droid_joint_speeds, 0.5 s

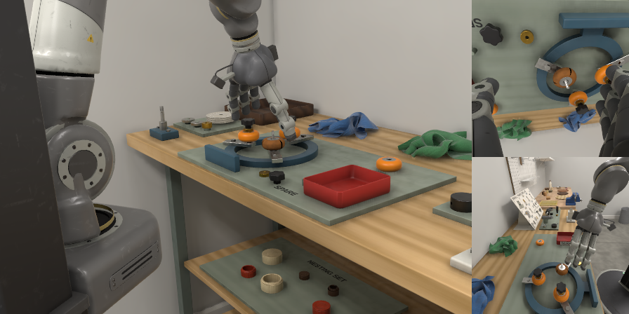R joints 19 10 12 112 -15 43 -72, 612 -79 136, 35 -5 -94, 54 83 15, 152, tips 0 -89 176, 30 88 179, 0 87 178, -30 87 178. Torso joints 671. Base. Camera -459 -531 390, 86 43 -28, 43 -90 -6

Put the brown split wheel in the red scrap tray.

[-0.06, 0.03, -0.05, -0.05, 0.01, 0.02, 0.39, 0.25, 0.000, 0.022, 0.001, 0.000, -0.035, 0.001, 0.000, -0.036, 0.001, 0.000, -0.039, 0.001, 0.000, 0.000, 0.000, 0.000]
